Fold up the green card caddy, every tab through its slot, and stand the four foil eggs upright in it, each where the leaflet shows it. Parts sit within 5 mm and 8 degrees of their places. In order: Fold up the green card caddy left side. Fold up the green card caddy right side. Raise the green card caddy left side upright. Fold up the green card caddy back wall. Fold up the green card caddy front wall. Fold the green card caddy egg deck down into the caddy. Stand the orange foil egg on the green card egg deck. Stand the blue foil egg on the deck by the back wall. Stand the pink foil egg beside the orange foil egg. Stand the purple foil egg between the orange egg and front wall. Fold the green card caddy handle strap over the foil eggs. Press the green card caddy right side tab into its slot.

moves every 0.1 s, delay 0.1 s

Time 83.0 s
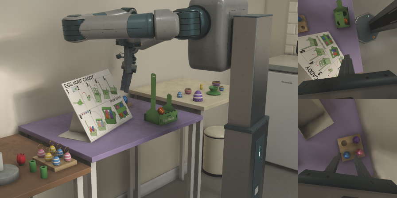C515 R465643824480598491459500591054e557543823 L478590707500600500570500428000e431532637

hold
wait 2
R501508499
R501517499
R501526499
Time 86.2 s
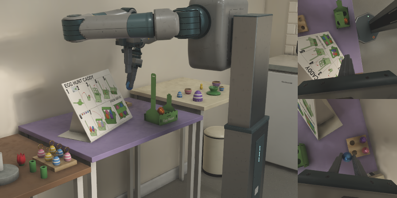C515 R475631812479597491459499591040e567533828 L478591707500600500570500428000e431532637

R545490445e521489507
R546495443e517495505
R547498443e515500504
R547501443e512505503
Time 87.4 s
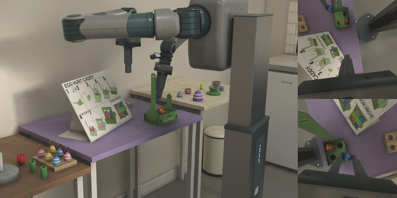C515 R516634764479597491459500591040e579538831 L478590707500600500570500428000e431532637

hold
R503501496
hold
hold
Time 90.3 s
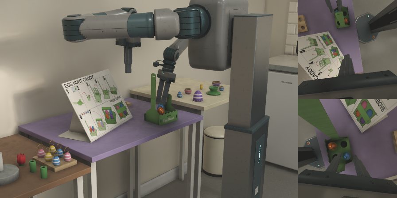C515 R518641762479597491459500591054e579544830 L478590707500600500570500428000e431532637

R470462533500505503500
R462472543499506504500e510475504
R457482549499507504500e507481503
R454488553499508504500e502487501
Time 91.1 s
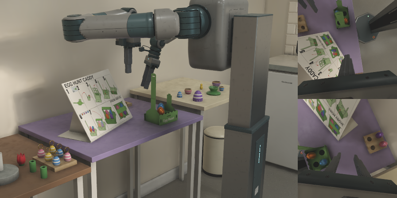C515 R494627789472596492472500596054e583531833 L478591707500600500570500428000e431532637

R452499555500508505500
R452501555500508505500
R453506554500508505500
R454512553500508505500e474514492
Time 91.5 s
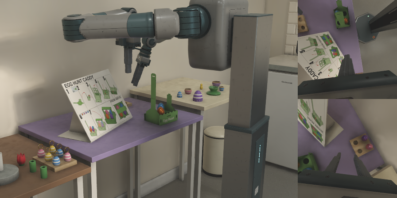C515 R479628806467594494480500598054e578531832 L478590707500600500570500428000e431532637

R455519551500508505500e468519489
R457525550500508505500
R458528548500508505500
R462529544500508505500
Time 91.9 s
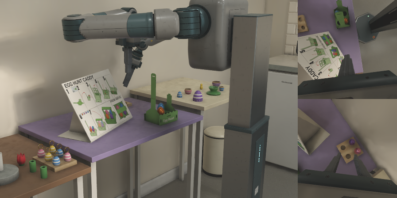C515 R465634823462592496488500599054e570536829 L478590707500600500570500428000e431532637

R469525535500507504500
R478518525
R488510514
hold
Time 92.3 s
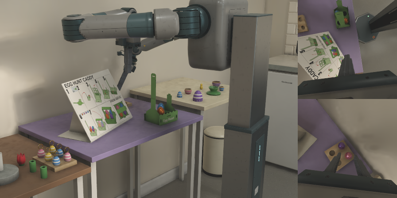C515 R455641834459591497495501600054e562545824 L478591707500600500570500428000e431531637

R499501502501501501500
hold
hold
hold
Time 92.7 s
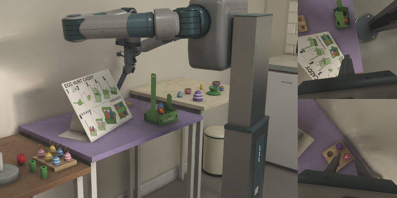C515 R454642836458591498496500600054e560546824 L478590707500600500570500428000e431531637

hold
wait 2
R500507499
R500516499
R500526499
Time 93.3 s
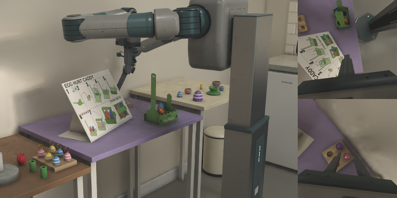C515 R454643836458591498496500600054e560547823 L478590707500600500570500428000e432531637

R500531500
R500529500
R501526499
R501519499
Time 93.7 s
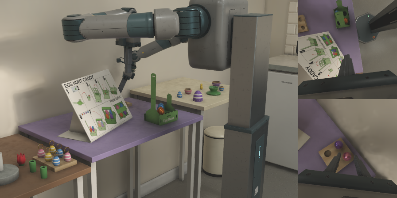C515 R454653836458591498496500600054e558553821 L478591707500600500570500428000e432532637

R502513499
hold
hold
hold
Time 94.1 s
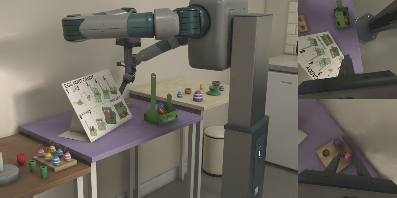C515 R454657836458591498496500600054e557556819 L478590707500600500570500428000e431531637

hold
R501499499500500500484
hold
hold
hold
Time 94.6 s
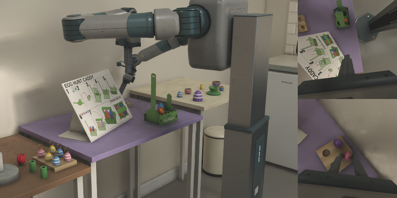C515 R454657836458591498496500600040e557557819 L478590707500600500570500428000e431531637

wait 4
R501497498
hold
hold
hold
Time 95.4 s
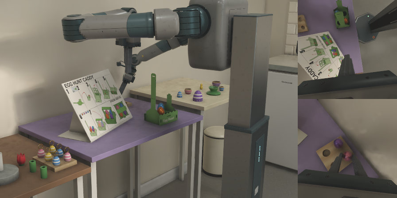C515 R454657836458591498496500600039e557556819 L478590707500600500570500428000e431532637

hold
R501489499
R501478499
R502461497
R504450494500499500500
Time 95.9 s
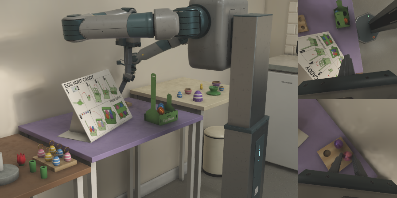C515 R454654836458591498496500600039e557555820 L478591707500600500570500428000e431532637

R508447487500494500500e513465515
R512451479500487500500e516471514
R518461471500481500500e518478512
R522469465500477499500
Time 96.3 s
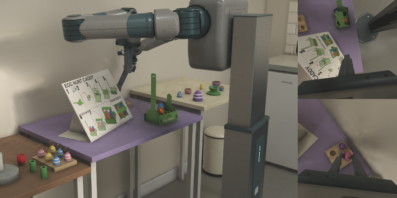C515 R456638832458590496489499599039e562545825 L478591707500600500570500428000e431532637

R524475460499475500500
R526479458499474500500
R527482457499474500500
R527483456500474500500
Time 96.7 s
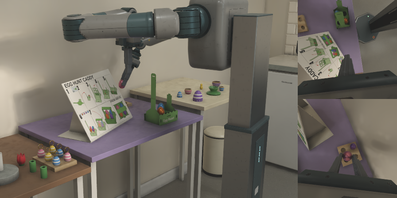C515 R463631820460591485463500593039e569540828 L478590707500600500570500428000e432531637

R527487456500474499500
R527491455500474499500
R528495454499474499500
R528497453499474500500
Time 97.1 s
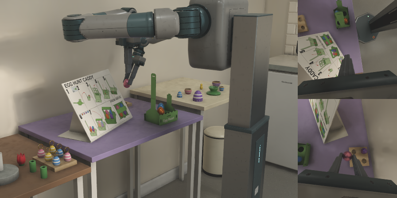C515 R471627807466591475439499579039e575538830 L478590707500600500570500428000e432531637

R528498454499474500500
R528498454499474500500e499501500
R528499454500474499500
R528499454500474499500
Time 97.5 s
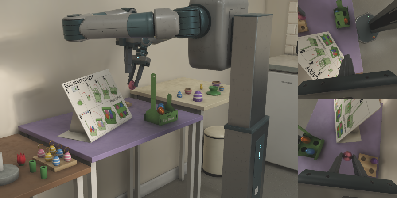C515 R480627793474591466420500559039e577539831 L478591707500600500570500428000e432531637

R528499455500474500500
R529499455500474500500
R530501455499474500500
R531502454499475499500
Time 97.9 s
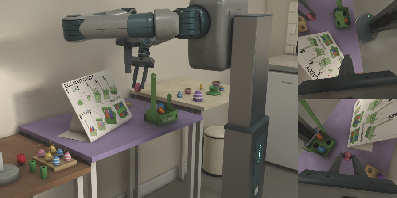C515 R488627779485591461406499535039e576539831 L478590707500600500570500428000e431532637

R534507452499480499500e492505497
R536512450500486499500
R539518449
R539520451500497500500
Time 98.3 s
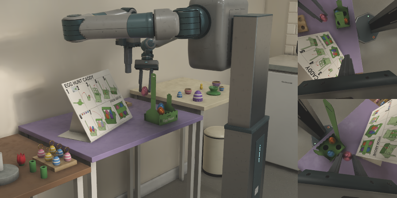C515 R499630764494591458401500515039e574540830 L478590707500600500570500428000e431532637

R533518459
R525513469
R515507481
hold
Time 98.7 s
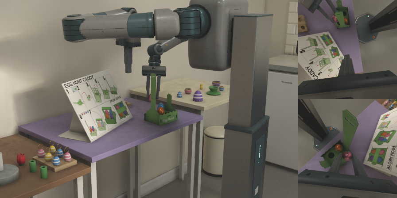C515 R508635752494591458401500513039e575544829 L478590707500600500570500428000e431532637

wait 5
R501500499
hold
R501500500
R500500500
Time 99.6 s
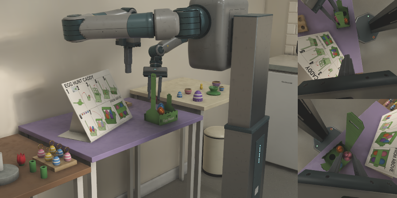C515 R510636751495591458401500513039e575546829 L478590707500600500570500428000e431532637

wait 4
R501499499
hold
hold
R501508498
R501517498e495508497
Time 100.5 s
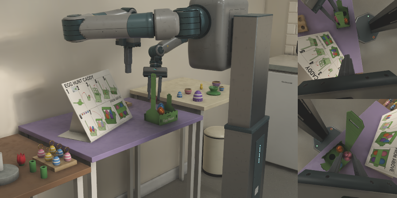C515 R509636751495591458401500513039e575546829 L478590707500600500570500428000e431532637

R500527497
R500530498
R501530498
R501527499
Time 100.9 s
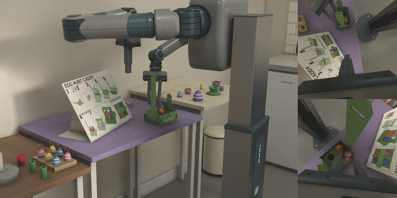C515 R509643750495591458401500513039e574549828 L478590707500600500570500428000e431532637

R501520499
R501513499
hold
R500502499500500500506
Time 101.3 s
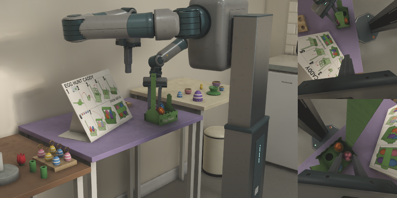C515 R509650750495591458401500513039e573553827 L478590707500600500570500428000e431532637

hold
hold
hold
hold
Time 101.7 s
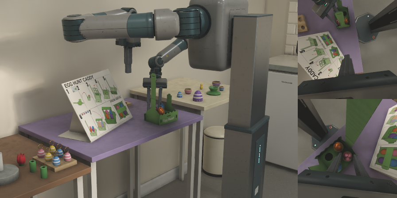C515 R509651750495591458401500513045e573554827 L478590707500600500570500428000e431532637

hold
R501489499
R500477500
R498460502e501476506
R495449506500501500509
R487448513501507500500
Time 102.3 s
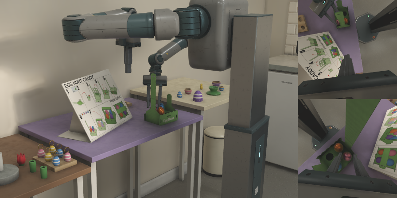C515 R509646751495591458401500513045e574551828 L478590707500600500570500428000e431532637

R479454521501514499500
R470464531502520498500
R464473538502524497500
R460481543502526497500e496485501
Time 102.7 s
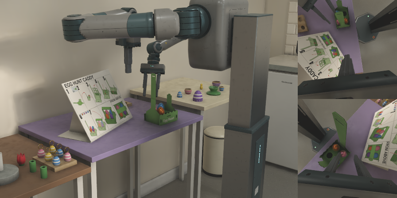C515 R503631756490591460403501524054e575542830 L478590707500600500570500428000e432532637

R457486545502527497500e493487500
R457491546502526498500e489490498
R456494547503526498500
R456497547503526498500
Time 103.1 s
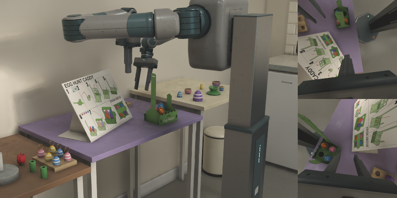C515 R490626770483592465414503550054e574538830 L478591707500600500570500428000e431532637

R456498548503527498500
R456498548503527498500
R456498548503527498500
R457500548503527498500
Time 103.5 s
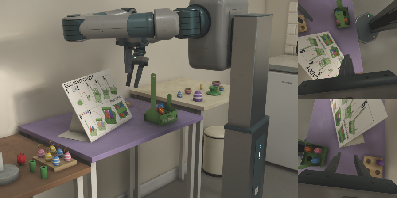C515 R477626785477594473432504573054e569537829 L478590707500600500570500428000e431532637

R458502548503527498500e469498488
R459507547503527498500e468502486
R459512546504526498500
R460520544504526498500
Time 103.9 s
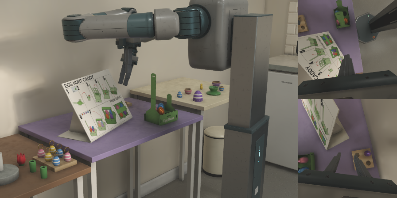C515 R463626801474595482455504589054e561536826 L478591707500600500570500428000e431532637

R461525543504526498500
R463528541503526498500
R466528538503525498500
R472524531503521498500
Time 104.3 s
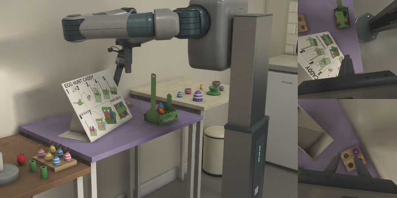C515 R450633815473596493482503598054e549541819 L478590707500600500570500428000e431532637

R480517523503516499500
R489510513
hold
hold
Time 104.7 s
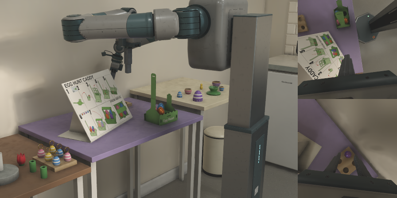C515 R442640823474597499501501600054e540546812 L478591707500600500570500428000e431532637

hold
hold
hold
hold
R501499499
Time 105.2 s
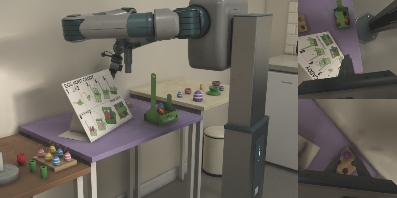C515 R442641824474597501503500600054e539546811 L478590707500600500570500428000e431532637

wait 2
R501507500
R501517500
R501526500
R501531499
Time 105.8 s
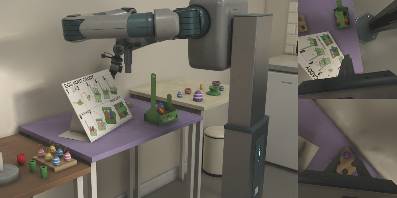C515 R442644824474597501502500600054e539547810 L478590707500600500570500428000e431532637

R502529500
R502527499
R502519499
R502513499
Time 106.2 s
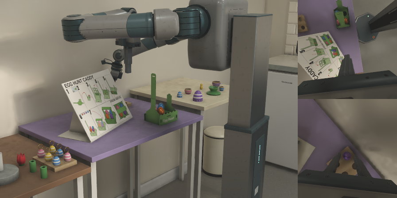C515 R442653824474597500502500600054e537554807 L478590707500600500570500428000e431532637

hold
hold
hold
hold
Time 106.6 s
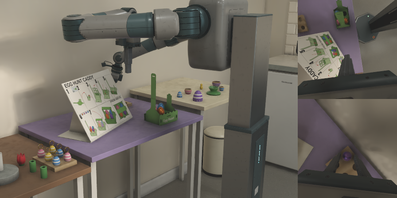C515 R442656824474597501503500600054e536556805 L478590707500600500570500428000e431532637

R501499499500500500482
hold
hold
hold
hold
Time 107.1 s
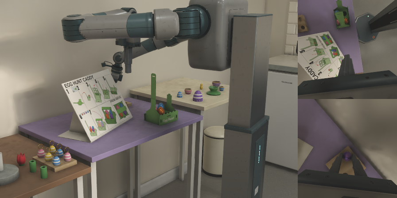C515 R442656824474597501503500600038e536557805 L478590707500600500570500428000e431532637

hold
hold
hold
R502497499
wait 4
R502488498
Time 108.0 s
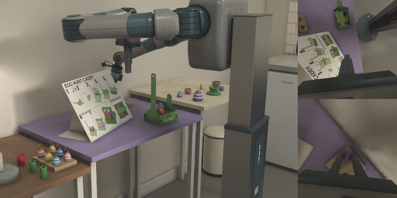C515 R442656824474597501502500600038e536556805 L478590707500600500570500428000e431532637

R502477498
R504460497
R509448494500499500500
R517446487500493500500
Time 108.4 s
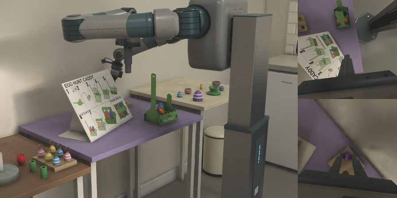C515 R442648824474597501503500600038e538553808 L478591707500600500570500428000e431532637

R526451478500486500500e529465528
R537462469500480500500e533470528
R544470463499476500500
R549476459499474499500
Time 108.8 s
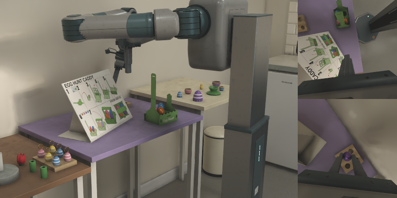C515 R450634817474596498489499599038e547541818 L478590707500600500570500428000e431532637

R551479457499473499500
R552481456499473499500
R553485455499473499500
R553488454499473499500
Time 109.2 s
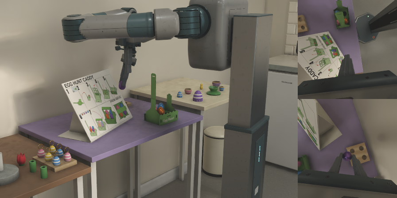C515 R463628806475597492465499594038e560535825 L478590707500600500570500428000e432532637

R553492454499473500500e528494511
R553495454499473500500e525496509
R554498454499473499500e521497507
R554499453499473499500e519498506
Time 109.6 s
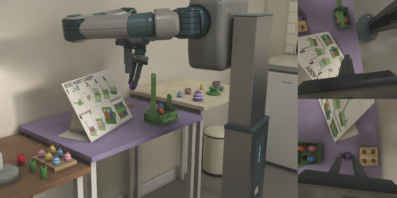C515 R481625791479597484437499578038e570532829 L478591707500600500570500428000e432532637

R554499453499473499500
R554500454500473499500
R554500454500473499500
R554500454500473499500
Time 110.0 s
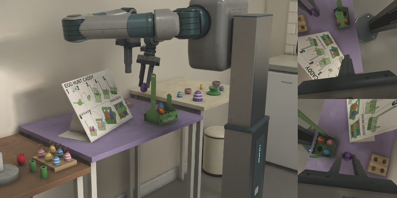C515 R498625777485597479418499557038e577531831 L478590707500600500570500428000e431532637

R554500454499473499500e508502502
R553501455499473500500e504503500
R552505457499474500500e502504500
R549512459500479500500e499512499
